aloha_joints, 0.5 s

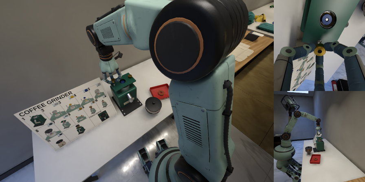R joints -20 16 88 -4 67 -162, 467 162 1026, 0 0 -100, -100 -5 0, 18, tips 0 -17 146, 16 9 146, -14 8 146. Torso joints 213. Base. Head -22 53. Camera 45 182 1452, 55 -22 -80, -37 -93 0
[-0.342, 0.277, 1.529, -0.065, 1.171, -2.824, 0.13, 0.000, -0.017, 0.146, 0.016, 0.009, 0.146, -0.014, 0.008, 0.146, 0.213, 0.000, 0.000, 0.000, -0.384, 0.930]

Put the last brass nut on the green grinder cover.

[-0.343, 0.293, 1.552, -0.071, 1.127, -2.927, 0.02, 0.000, -0.002, 0.139, -0.004, -0.003, 0.135, 0.005, -0.001, 0.135, 0.213, 0.000, 0.000, 0.000, -0.384, 0.930]
